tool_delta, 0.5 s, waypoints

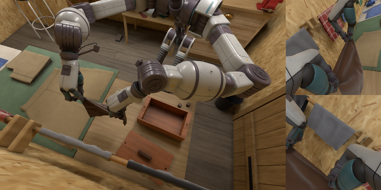R -272 541 285, -3 99 -16, -15 -17 -97, 0, tips 21 51 153, 31 64 155, 5 58 153. L -89 566 229, -6 100 -2, 90 6 42, 0, tips 18 -52 153, 31 -62 155, 7 -67 157. Camera 1690, 2 88 48, 100 -2 0

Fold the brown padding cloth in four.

R486494514502501494501t505536483i497474487m502492495 L500495505498501524500t508463483i497525488m500518491
